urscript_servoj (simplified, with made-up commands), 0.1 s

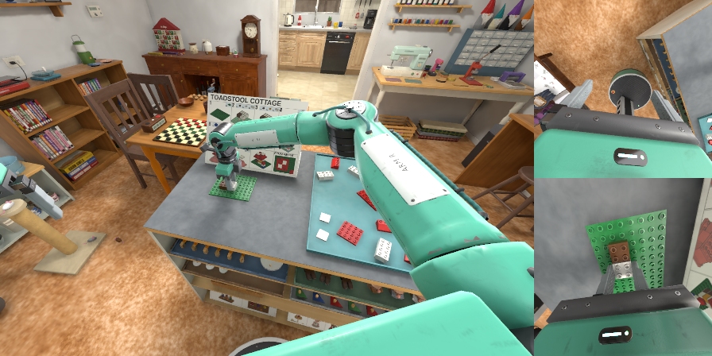R joints 94 8 -112 67 -77 72 -9, 685 1 31, 0 0 -100, 91 -42 0, 31. L joints 110 77 -86 124 108 -107 73, 416 380 264, -1 0 -100, 39 -92 0, 110. Torso joints 625. Base. Camera 136 -16 561, 71 -16 -68, -22 -98 0
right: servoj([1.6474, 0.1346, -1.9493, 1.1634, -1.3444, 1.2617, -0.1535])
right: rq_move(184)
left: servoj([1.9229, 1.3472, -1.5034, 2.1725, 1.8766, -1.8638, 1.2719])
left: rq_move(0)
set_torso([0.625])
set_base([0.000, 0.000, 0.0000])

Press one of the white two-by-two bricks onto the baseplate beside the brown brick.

right: servoj([1.6417, 0.1351, -1.9480, 1.1523, -1.3432, 1.2591, -0.1646])
right: rq_move(206)
left: servoj([1.9224, 1.3461, -1.5037, 2.1709, 1.8763, -1.8638, 1.2715])
set_base([0.000, 0.000, -0.0001])
